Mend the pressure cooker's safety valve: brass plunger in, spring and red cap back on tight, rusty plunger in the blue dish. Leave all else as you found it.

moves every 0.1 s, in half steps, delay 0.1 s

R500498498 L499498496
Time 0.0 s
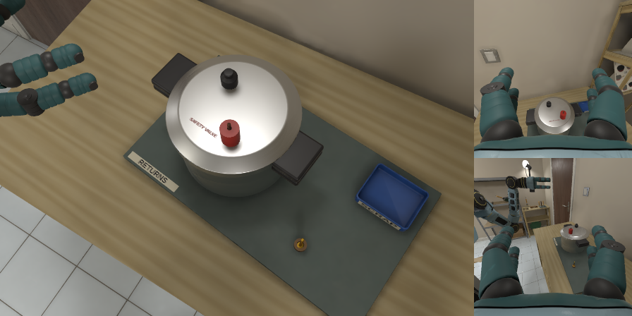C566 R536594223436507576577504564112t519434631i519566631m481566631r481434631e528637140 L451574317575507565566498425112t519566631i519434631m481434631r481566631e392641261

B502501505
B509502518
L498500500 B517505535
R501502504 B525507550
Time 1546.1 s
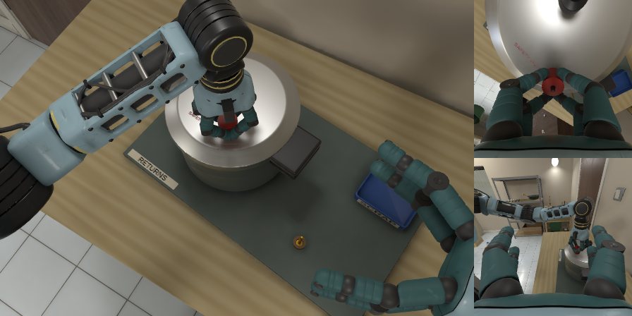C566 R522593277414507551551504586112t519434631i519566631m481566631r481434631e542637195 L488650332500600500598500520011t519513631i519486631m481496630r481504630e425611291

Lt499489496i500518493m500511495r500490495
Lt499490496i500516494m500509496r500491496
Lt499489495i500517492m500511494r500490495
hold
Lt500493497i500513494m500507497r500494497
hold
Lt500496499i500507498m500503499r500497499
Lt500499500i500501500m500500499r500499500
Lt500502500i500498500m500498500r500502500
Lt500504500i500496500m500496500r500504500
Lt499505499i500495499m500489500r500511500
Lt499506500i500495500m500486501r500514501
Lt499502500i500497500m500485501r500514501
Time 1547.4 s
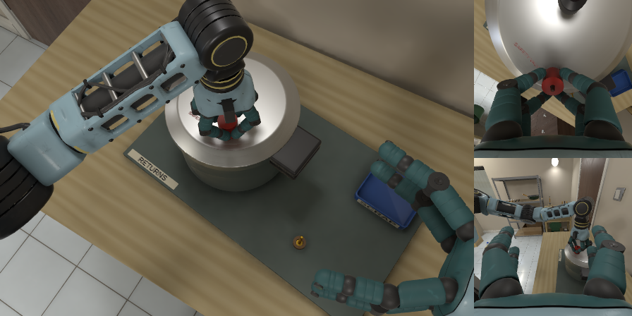C566 R522593277414507551551504586112t519434631i519566631m481566631r481434631e542637195 L489650332500600500598500520022t519519630i519481631m481487630r481513630e425610291

Lt500499501i500501500m500491501r500506501
Lm500498500r500501500
Lm500502500r500498500
hold
hold
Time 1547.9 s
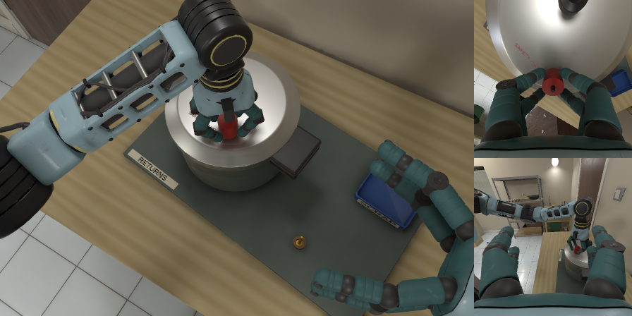C566 R522593277414507551551504586112t519434631i519566631m481566631r481434631e542637195 L488650332500600500598500520020t519518631i519482631m481481631r481518631e425610292

Lt500494499i500504500m500504500r500496500
Lm500504500
Lt500495500i500504500m500504500r500496500
Lt500501500i500504500m500504500r500496500
Li500499500m500504500r500496500
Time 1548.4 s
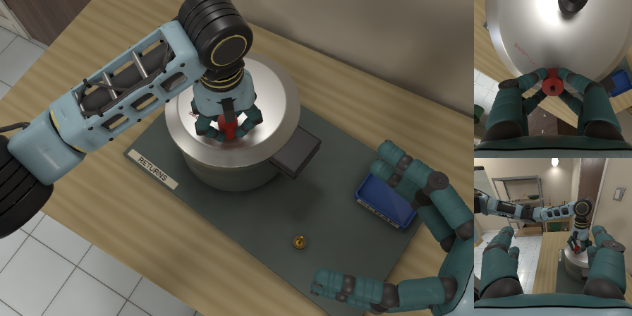C566 R522594277414507551551504586112t519434631i519566631m481566631r481434631e542637195 L489650332500600500598500520013t519514631i519485631m481485631r481514631e425610292

Li500499500m500504500r500496500
Lm500504500r500496500
Lm500505500r500501500
Lt500498499i500504499m500503499r500498499
Lt500495498i500509497m500507497r500493497
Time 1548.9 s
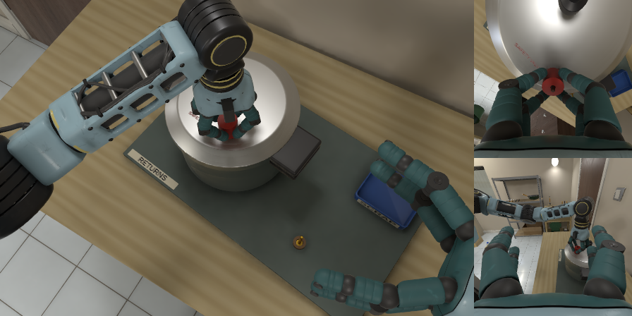C566 R522593277414507551551504586112t519434631i519566631m481566631r481434631e542637195 L488650332500600500598500520015t519515631i519484631m481490631r481511631e425610291

Lt500492497i500513495m500511494r500488495
hold
Lt500493498r500492497
Lm500507497
Li500512495
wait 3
Lt500495498i500509497m500505498r500495498
Lt500498499i500503499m500502499r500498499
Lt500501500i500499500m500499500r500501500
Lt500503500i500497500m500497500r500503500
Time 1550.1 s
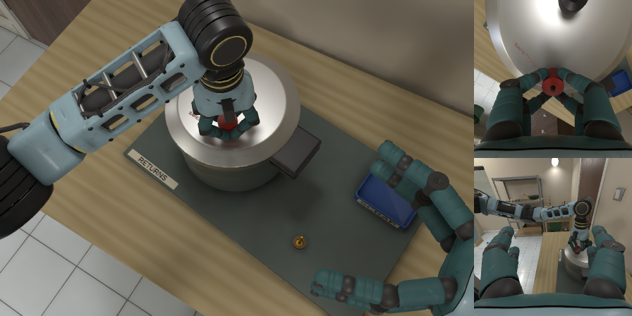C566 R522593277414507551551504586112t519434631i519566631m481566631r481434631e542637195 L489650332500600500598500520014t519515630i519485631m481492630r481508630e425610291

Lt500504500i500497500m500496500r500504500
Lm500497500
Lt500501500i500498500
Lt500499500i500499500m500498500
Li500501500
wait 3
Lt499497500i500504500m500501501r500498501
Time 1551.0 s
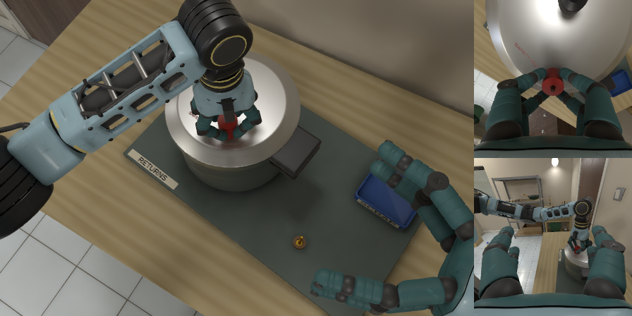C566 R522593277414507551551504586112t519434631i519566631m481566631r481434631e542637195 L488650332500600500598500520014t519515631i519485631m481488630r481510631e425610291

hold
Lt500497500i500504500m500502501r500498501
Lt500502501i500499500m500503501r500496501
Lm500498500r500496500
Lm500498500r500495500
Lt500496499i500506499m500504499r500496498
Lt500491497i500513496m500512496r500490495
Lt500488495i500519492m500518492r500484491
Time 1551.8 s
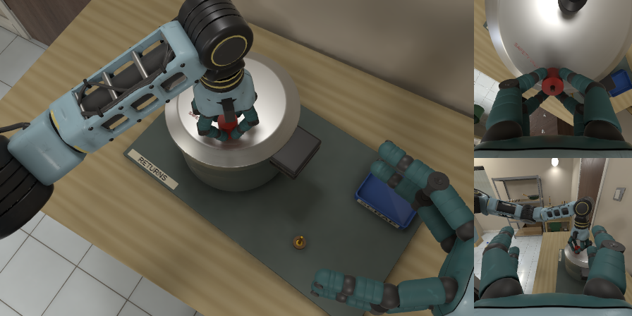C566 R522593277414507551551504586112t519434631i519566631m481566631r481434631e542637195 L489650332500600500598500520012t519514631i519486631m481491630r481507631e425610291

Lt500493497i500513495m500510496r500489495
Lm500509496r500490495
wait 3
Lt500495498i500509496m500507497r500493496
Lt500498499i500503499m500502499r500498499
Lt500501500i500499500m500499500r500501500
Lt500503500i500497500m500497500r500503500
Lt500504500i500496500m500496500r500504500
hold
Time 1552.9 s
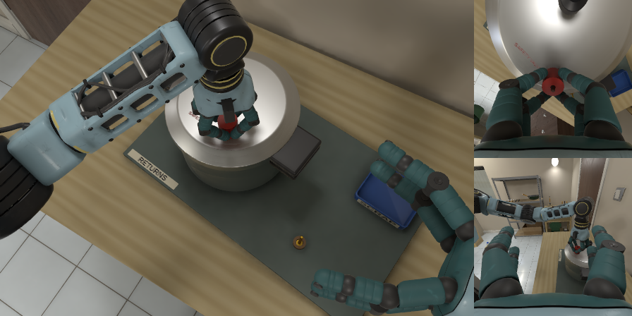C566 R522593277414507551551504586112t519434631i519566631m481566631r481434631e542637195 L489650332500600500598500520017t519516630i519483631m481491630r481508630e425610291

Lm500497500r500503500
Lt500499500i500501500m500498500
Lt500498500i500501500m500498500
Lr500501500
hold
Lm500501500
Lt499497501i500505500m500502501r500498501
Lr500497501
Lt500496500i500505500m500503501
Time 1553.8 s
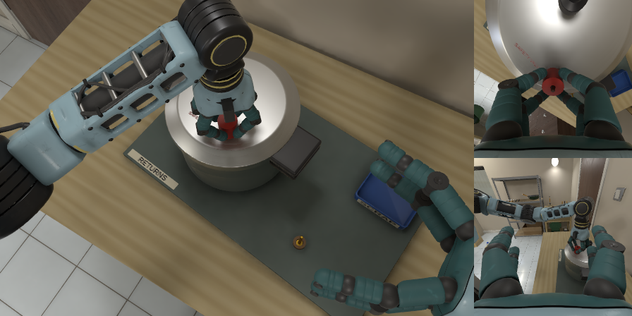C566 R522593277414507551551504586112t519434631i519566631m481566631r481434631e542637195 L488650332500600500598500520013t518515632i519485631m481488631r481510631e425610291

Lt500501500i500499500m500499501r500495500
Li500499499m500499500r500494499
Lt500496498i500506498m500504498r500496498
Lt500491497i500513496m500511496r500492496
Lt500490497i500516495m500513495r500488494
hold
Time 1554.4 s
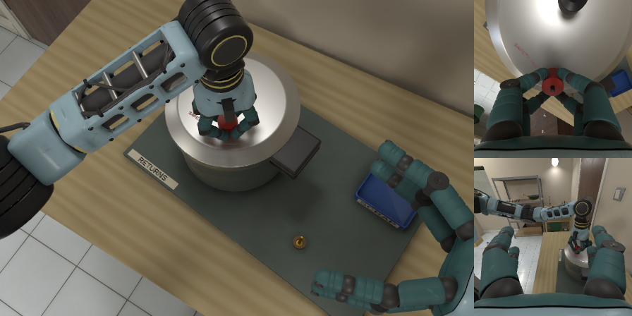C566 R522593277414507551551504586112t519434631i519566631m481566631r481434631e542637195 L488650332500600500598500520010t519513631i519487631m481493630r481506630e425610291

Lm500508497
Lt500491497i500514494
Lm500508496
Lt499491496i500515493r500489494
Lm500509496
Li500516493r500488494
Lt500491496
Lt500490496m500510496
Lt500495498i500509497m500505498r500494497
Lt499500500i500499500m500500499r500501500
Lt500502500i500498500m500498500r500502500
Lt500504500i500496500m500496500r500504500
Lt500504500i500496500m500495500r500504500
Lr500504500
